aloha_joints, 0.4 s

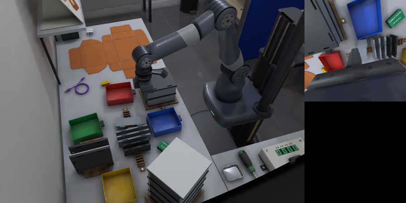R joints -9 31 71 1 78 7, 538 74 149, 0 1 -100, -3 100 1, 0. Torso joints 390. Base. Camera 686 800 969, -16 -64 -76, -97 25 -1
[-0.148, 0.539, 1.245, 0.010, 1.360, 0.116, 0.00, 0.390, 0.000, 0.000, 0.000]

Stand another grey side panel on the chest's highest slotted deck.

[-0.150, 0.572, 1.226, 0.013, 1.338, 0.143, 0.36, 0.390, 0.000, 0.000, 0.000]
